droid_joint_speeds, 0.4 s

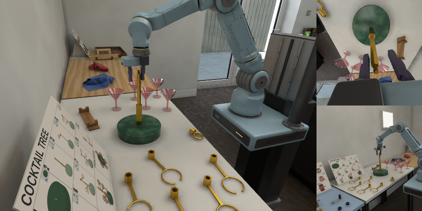R joints -2 29 -8 87 -17 76 -126, 600 -31 261, 0 0 -100, 99 14 0, 40. Torso joints 513. Camera 797 760 524, -30 -85 -43, -95 31 3

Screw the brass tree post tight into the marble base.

[-0.01, 0.02, -0.01, -0.04, -0.01, 0.03, 0.02, 1.00, 0.000]
